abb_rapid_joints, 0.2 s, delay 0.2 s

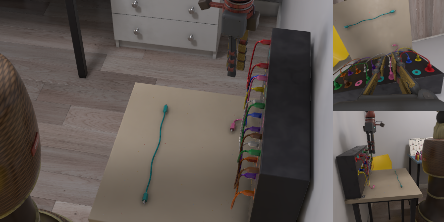R joints -14 30 26 72 -1 50 33, 697 157 1034, 3 -1 -100, 31 95 0, 20. Torso joints 324. Camera 603 -798 1878, -5 68 -73, 100 7 -1
MoveAbsJ [-13.6,29.8,26.1,72.4,-1.2,49.7,32.5], vmax, fine, tool0;
g_MoveTo 20.2;
Set_torso [323.7];

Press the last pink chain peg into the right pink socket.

MoveAbsJ [-15.5,30.9,31.0,75.5,-0.2,39.3,70.6], vmax, fine, tool0;
